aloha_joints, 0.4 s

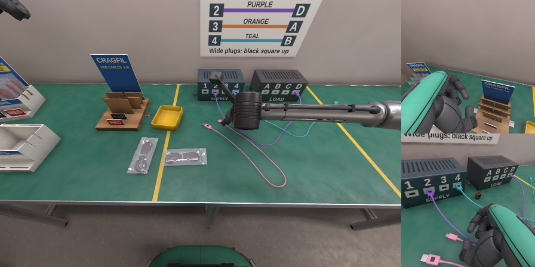R joints 103 44 -99 122 39 -87 139, 553 -96 40, 34 32 -89, 69 -73 0, 4, tips 17 33 107, 18 61 108, 7 44 74, -10 40 66, -21 39 60. L joints 103 70 -48 107 72 -97 75, 547 336 321, 26 -34 -90, -78 -63 1, 5, tips 17 -32 107, 18 -61 108, 6 -44 74, -10 -40 66, -22 -39 59. Torso joints 155. Base. Head 0 35. Camera 192 0 389, 65 0 -76, 0 -100 0
[1.800, 1.230, -0.838, 1.865, 1.249, -1.688, 1.317, 0.05, 0.017, -0.032, 0.107, 0.018, -0.061, 0.108, 0.006, -0.044, 0.074, -0.010, -0.040, 0.066, -0.022, -0.039, 0.059, 1.803, 0.766, -1.731, 2.122, 0.686, -1.512, 2.423, 0.05, 0.017, 0.033, 0.107, 0.018, 0.061, 0.108, 0.007, 0.044, 0.074, -0.010, 0.040, 0.066, -0.021, 0.039, 0.060, 0.155, 0.000, 0.000, 0.000, -0.001, 0.618]

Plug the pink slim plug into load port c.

[1.799, 1.230, -0.838, 1.864, 1.249, -1.687, 1.316, 0.05, 0.018, -0.032, 0.106, 0.018, -0.062, 0.108, 0.006, -0.044, 0.074, -0.010, -0.041, 0.066, -0.021, -0.039, 0.059, 1.790, 0.747, -1.733, 2.104, 0.683, -1.504, 2.420, 0.05, 0.017, 0.033, 0.106, 0.018, 0.062, 0.108, 0.006, 0.043, 0.074, -0.010, 0.041, 0.065, -0.021, 0.038, 0.060, 0.155, 0.000, 0.000, 0.000, -0.001, 0.617]
